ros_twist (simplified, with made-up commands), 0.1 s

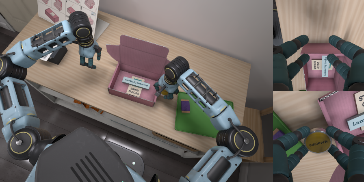R 486 -108 121, 0 -1 -100, 35 94 -1, 24, tips 19 -21 130, 19 20 131, -19 24 131, -19 -25 131. L 468 250 188, 0 -1 -100, 100 7 0, 31, tips 18 24 131, 19 -24 131, -19 -24 131, -19 24 131. Base. Camera 137 -57 862, 37 9 -92, 37 -93 6

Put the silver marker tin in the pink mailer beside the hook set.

right_twist: {linear: {x: -0.026, y: 0.234, z: -0.004}, angular: {x: -0.02, y: -0.02, z: 0.68}}
right_gripper: {position: 0.010}
right_thumb: {thumb_x: 0.000, thumb_y: 0.000, thumb_z: 0.000}
right_index: {index_x: 0.000, index_y: 0.000, index_z: 0.000}
right_middle: {middle_x: 0.000, middle_y: 0.000, middle_z: 0.000}
right_ring: {ring_x: 0.000, ring_y: 0.000, ring_z: 0.000}
left_twist: {linear: {x: 0.000, y: 0.000, z: 0.000}, angular: {x: 0.00, y: 0.00, z: 0.00}}
left_gripper: {position: 0.031}
left_thumb: {thumb_x: 0.000, thumb_y: 0.000, thumb_z: 0.000}
left_index: {index_x: 0.000, index_y: 0.000, index_z: 0.000}
left_middle: {middle_x: 0.000, middle_y: 0.000, middle_z: 0.000}
left_ring: {ring_x: 0.000, ring_y: 0.000, ring_z: 0.000}
cmd_vel: {linear: {x: 0.000, y: 0.000}, angular: {z: 0.00}}
